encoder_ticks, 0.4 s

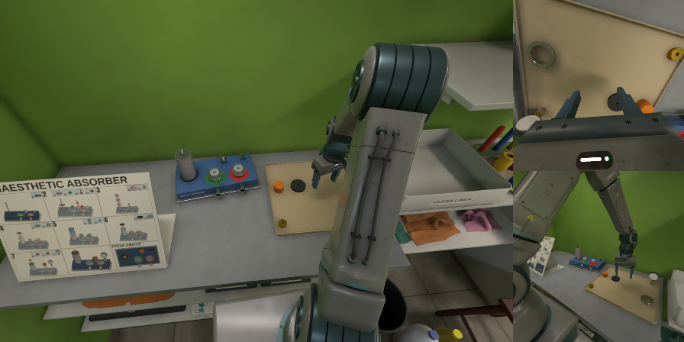R joints 23 31 1 111 0 38 -38, 499 -175 90, 0 1 -100, -27 96 1, 68. Torso joints 592. Base. Camera 2 138 723, 67 -10 -73, -15 -99 0
2304,2402,2056,3314,2051,2476,1620,68,592,0,0,2048

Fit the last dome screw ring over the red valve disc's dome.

2470,2445,2102,3269,2001,2480,1331,68,592,0,0,2048
